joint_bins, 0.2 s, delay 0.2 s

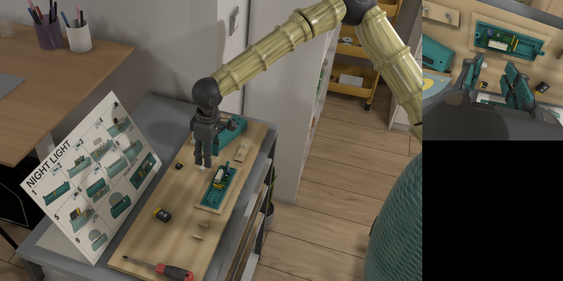R joints 131 17 54 100 -52 -66 52, 709 37 116, 1 0 -100, -18 98 0, 46. Torso joints 517. Camera 174 845 1026, 41 -63 -66, -84 -54 0

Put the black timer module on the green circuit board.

121 121 126 108 132 123 126 91 128
